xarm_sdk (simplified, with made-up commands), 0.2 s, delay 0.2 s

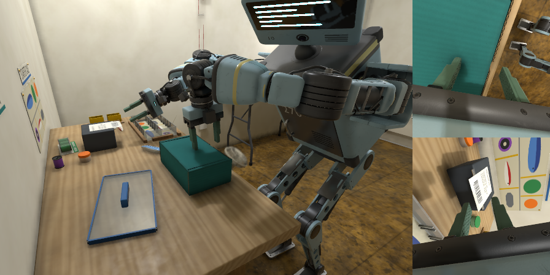R 700 -356 107, 93 -6 -37, 37 -2 93, 36. L 553 1 91, -10 -1 -99, -99 0 10, 68. Base. Camera 884 580 390, -46 -80 -39, -87 50 -1
right.set_servo_cartesian([700.0, -356.1, 106.7, 111.5, 0.4, 86.3])
right.set_gripper_position(281)
left.set_servo_cartesian([552.7, 1.4, 90.7, 174.2, -0.3, -89.9])
left.set_gripper_position(526)
base.move(0.0, 0.0, 0.0)

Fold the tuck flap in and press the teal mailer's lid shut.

right.set_servo_cartesian([732.4, -357.7, 92.2, 111.5, 0.5, 87.4])
right.set_gripper_position(451)
left.set_servo_cartesian([561.5, 9.3, 122.8, 174.4, -1.5, -89.8])
left.set_gripper_position(529)
base.move(0.0, -0.1, 0.0)
